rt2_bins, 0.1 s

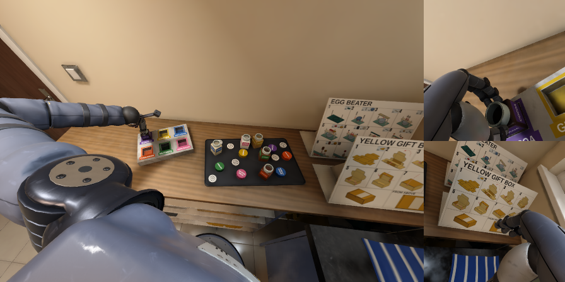R 378 -381 370, 0 0 -100, 100 0 0, 96, tips 15 -12 123, 21 106 124, 4 106 125, -13 107 122, -28 104 102. L 350 636 88, -5 10 -99, -55 -83 -5, 31, tips 15 -23 124, 24 -68 125, 6 -69 125, -10 -43 56, -22 -42 50. Base. Head 34 50. Camera 114 42 634, 53 35 -77, 55 -83 0

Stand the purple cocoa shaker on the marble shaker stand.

0 128 128 128 128 128 128 0 128 128 128 128 128 128 128 128 128 128 128 128 128 128 128 128 128 128 128 128 128 209 128 133 129 128 125 128 128 125 129 128 128 128 128 128 128 128 128 128 128 128
